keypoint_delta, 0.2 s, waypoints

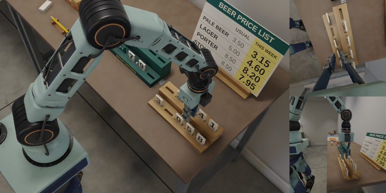R 170 1021 577, 0 100 0, 74 0 67, 20. Base. Camera 1145, 1 84 54, 100 -1 0

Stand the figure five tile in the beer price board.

R508521488500501500500501500
